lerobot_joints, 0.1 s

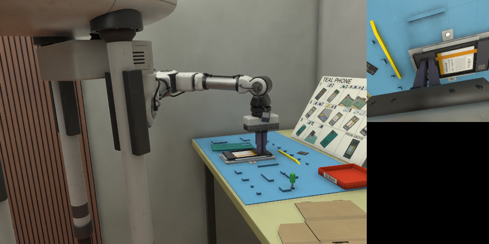R joints -38 97 91 116 -96 -86 48, 652 -153 30, 1 0 -100, -80 60 -1, 5. Torso joints 600. Base. Camera -228 -652 346, 69 69 -20, 70 -72 -6
{"j1.pos": -37.8, "j2.pos": 97.4, "j3.pos": 90.8, "j4.pos": 116.5, "j5.pos": -95.7, "j6.pos": -85.9, "j7.pos": 48.4, "grip.pos": 5, "t1.pos": 599.9, "forward.pos": 0.0, "left.pos": 0.0, "turn_left.pos": 0.0}

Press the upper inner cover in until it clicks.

{"j1.pos": -37.9, "j2.pos": 97.3, "j3.pos": 90.8, "j4.pos": 116.5, "j5.pos": -95.8, "j6.pos": -86.0, "j7.pos": 48.5, "grip.pos": 7, "t1.pos": 599.3, "forward.pos": 0.0, "left.pos": -0.1, "turn_left.pos": 0.0}
